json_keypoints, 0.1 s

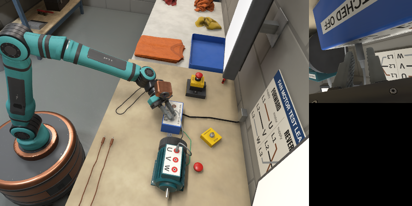R 887 -137 88, 57 -71 -42, 78 63 0, 22. Camera 744 -739 837, 6 67 -74, 100 -2 6
{"arm": {"points": [819.3, -52.7, 138.8, 871.3, -150.4, 88.1, 903.6, -124.4, 88.1]}}

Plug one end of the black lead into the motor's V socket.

{"arm": {"points": [805.8, -33.1, 150.2, 856.9, -130.8, 98.5, 889.5, -105.1, 98.6]}}
